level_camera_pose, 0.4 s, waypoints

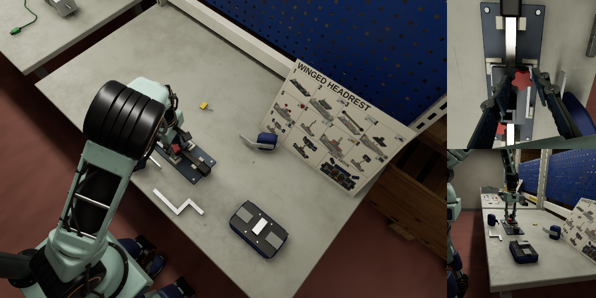R -166 897 447, -1 100 0, -42 -1 -91, 41. Base. Camera 1830, 0 90 44, 100 0 0
R459724362499600500458499409041 B500500500

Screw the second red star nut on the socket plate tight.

R459724362500600500446500416029
